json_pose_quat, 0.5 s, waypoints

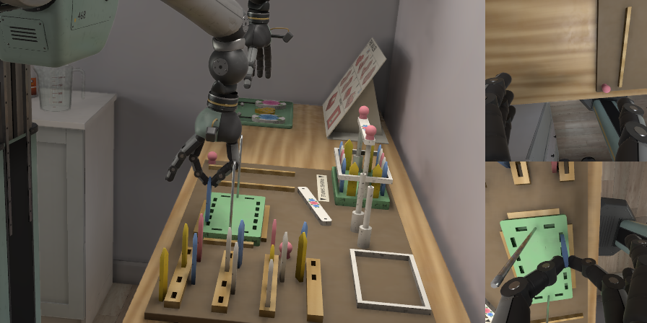R 455 -134 134, -10 -2 -100, -98 -17 10, 1, tips 0 -10 144, 23 78 145, 0 8 146, -23 81 144. L 407 426 228, 0 0 -100, 0 -100 0, 126, tips 0 76 145, 23 -74 147, 0 -74 147, -23 -74 147. Base. Camera 817 -1439 631, -21 92 -32, 97 24 7
{"right": {"position": [0.455, -0.134, 0.134], "rotation": [0.040, 0.764, -0.644, -0.030], "gripper": 0.001, "thumb": [0.000, -0.010, 0.144], "index": [0.023, 0.078, 0.145], "middle": [0.000, 0.008, 0.146], "ring": [-0.023, 0.081, 0.144]}, "left": {"position": [0.407, 0.426, 0.228], "rotation": [0.002, -1.000, 0.000, -0.002], "gripper": 0.126, "thumb": [0.000, 0.076, 0.145], "index": [0.023, -0.074, 0.147], "middle": [0.000, -0.074, 0.147], "ring": [-0.023, -0.074, 0.147]}, "base": [0.000, 0.000, 0.000]}

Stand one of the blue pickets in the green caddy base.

{"right": {"position": [0.457, -0.136, 0.127], "rotation": [0.041, 0.766, -0.640, -0.030], "gripper": 0.000, "thumb": [0.000, 0.003, 0.138], "middle": [0.000, -0.012, 0.135], "ring": [-0.023, 0.080, 0.144]}}
